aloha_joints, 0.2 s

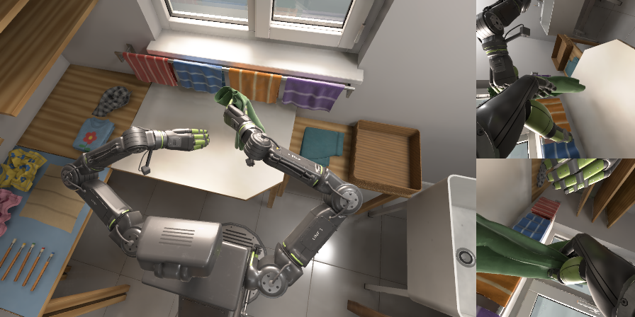R joints 108 33 -77 107 59 -54 -22, 550 -4 1183, 92 -4 -38, 5 100 1, 1, tips 14 36 126, 19 51 126, 5 52 126, -12 46 120, -28 53 109. L joints 107 64 -69 123 104 -65 -36, 420 156 1112, 62 -1 -78, -1 100 -2, 90, tips 15 6 124, 21 -99 126, 4 -99 125, -12 -100 122, -28 -99 105. Torso joints 330. Base. Camera 80 -161 1887, 36 16 -92, 24 -97 -7
[1.871, 1.109, -1.209, 2.140, 1.812, -1.128, -0.620, 0.94, 0.015, 0.006, 0.124, 0.021, -0.099, 0.126, 0.004, -0.099, 0.125, -0.012, -0.100, 0.122, -0.028, -0.099, 0.105, 1.891, 0.569, -1.340, 1.876, 1.026, -0.951, -0.381, 0.01, 0.014, 0.036, 0.126, 0.019, 0.051, 0.126, 0.005, 0.052, 0.126, -0.012, 0.046, 0.120, -0.028, 0.053, 0.109, 0.330, 0.000, 0.000, 0.000]

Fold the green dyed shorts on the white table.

[1.807, 1.166, -1.260, 2.253, 1.717, -0.968, -0.663, 0.94, 0.015, 0.006, 0.124, 0.021, -0.099, 0.126, 0.004, -0.099, 0.125, -0.013, -0.100, 0.121, -0.028, -0.099, 0.105, 1.895, 0.552, -1.343, 1.850, 1.014, -0.972, -0.358, 0.00, 0.018, 0.064, 0.115, 0.019, 0.036, 0.119, 0.005, 0.045, 0.123, -0.013, 0.046, 0.120, -0.027, 0.053, 0.109, 0.331, 0.000, 0.000, 0.000]
